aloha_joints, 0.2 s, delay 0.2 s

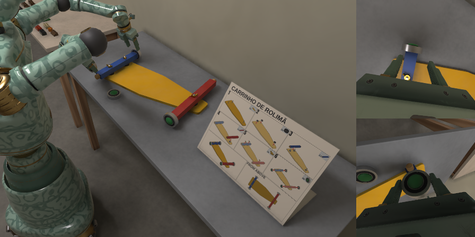R joints 119 -8 -108 109 -132 59 -87, 377 183 926, 31 48 -82, -46 83 31, 67. L joints 110 44 -108 82 -124 86 44, 634 327 908, 26 14 -95, 49 -87 1, 63. Torso joints 251. Base. Camera 302 -1070 1648, 30 68 -67, 92 -39 1
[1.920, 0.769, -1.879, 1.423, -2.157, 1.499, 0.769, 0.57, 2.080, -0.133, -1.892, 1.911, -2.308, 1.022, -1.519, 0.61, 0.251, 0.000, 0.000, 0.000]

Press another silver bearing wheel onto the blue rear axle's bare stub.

[1.922, 0.772, -1.880, 1.428, -2.158, 1.501, 0.770, 0.57, 2.082, -0.134, -1.890, 1.913, -2.310, 1.024, -1.517, 0.52, 0.251, -0.006, 0.003, 0.015]
